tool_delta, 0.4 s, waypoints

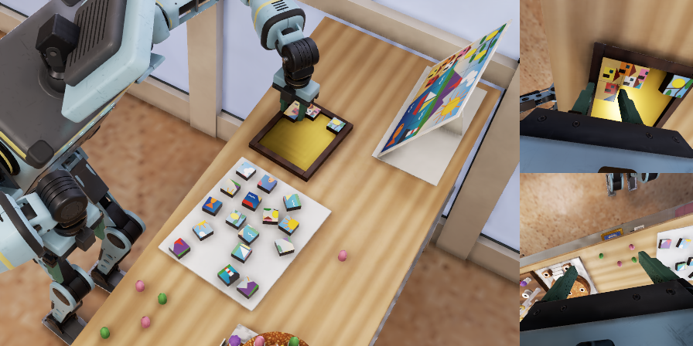R -291 1356 753, 0 100 0, 57 0 82, 110. L 161 1548 1300, 0 100 0, 81 0 -59, 43. Base. Camera 1579, 4 81 58, 100 -5 0

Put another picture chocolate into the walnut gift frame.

R500500500 L499500491500500500499 B500500500
